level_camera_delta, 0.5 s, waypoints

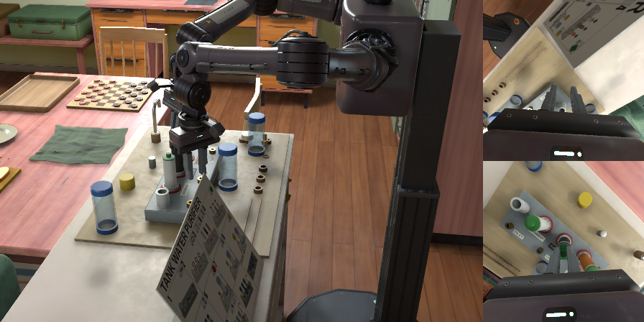R -194 738 1497, -16 98 -11, -60 -1 80, 12. L -113 694 1198, -1 100 0, -80 0 -60, 26. Base. Camera 922, 0 49 87, 100 0 0

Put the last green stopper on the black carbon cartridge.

R500507500500500500496 L500500500500500500500 B500500500
